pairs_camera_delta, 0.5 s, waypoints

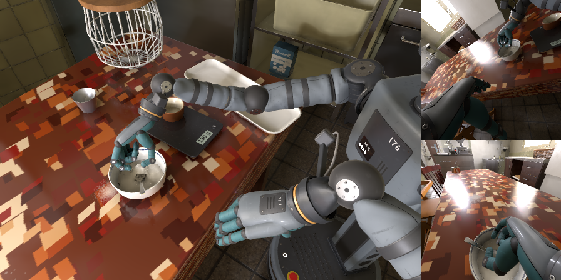R -183 76 718, 15 96 23, -96 20 -18, 11, tips 17 28 106, 17 66 108, 6 43 74, -10 40 66, -21 39 59. L 81 162 525, 0 66 75, 99 12 -10, 96, tips 15 12 123, 21 -106 124, 4 -106 125, -13 -107 122, -28 -104 102. Camera 1443, 0 -66 -75

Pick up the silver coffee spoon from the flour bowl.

R: position x=+0 y=+0 z=+0 grip=+51 thumb thumb_x=-1 thumb_y=-32 thumb_z=+19 index index_x=+4 index_y=+34 index_z=+18 middle middle_x=-1 middle_y=+33 middle_z=+48 ring ring_x=+0 ring_y=+0 ring_z=-1 little little_x=+0 little_y=+0 little_z=+0 | L: position x=+0 y=+0 z=+0
